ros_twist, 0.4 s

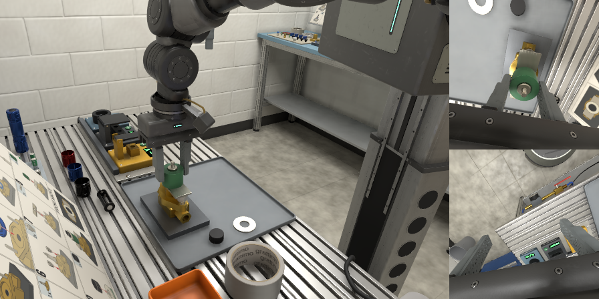R 412 -330 1129, 0 0 -100, 0 100 0, 110. L 572 94 967, 0 0 -100, 96 29 0, 42. Base. Camera 656 652 1325, -28 -83 -48, -96 29 6

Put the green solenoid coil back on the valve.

right_twist: {linear: {x: 0.000, y: 0.000, z: 0.000}, angular: {x: 0.00, y: 0.00, z: 0.00}}
right_gripper: {position: 0.110}
left_twist: {linear: {x: 0.000, y: 0.000, z: 0.000}, angular: {x: 0.00, y: 0.00, z: -0.02}}
left_gripper: {position: 0.054}
cmd_vel: {linear: {x: 0.000, y: 0.000}, angular: {z: 0.000}}
